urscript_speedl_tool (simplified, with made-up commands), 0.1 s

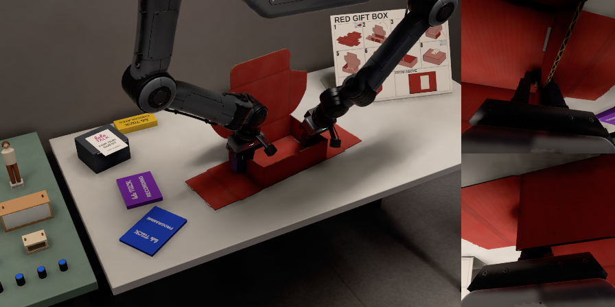R 219 1025 1477, -28 87 40, -82 0 -58, 7. L 20 1025 1353, -12 98 18, -81 0 -58, 30. Base. Camera 1045, -1 59 81, 100 1 0

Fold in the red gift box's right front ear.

right: speedl(in_tool([0.000, 0.000, 0.000, 0.00, 0.00, 0.00]), a=5)
right: rq_move(244)
left: speedl(in_tool([0.015, -0.077, -0.064, 0.02, -0.28, -0.09]), a=5)
left: rq_move(174)
set_base([0.000, 0.000, 0.00])
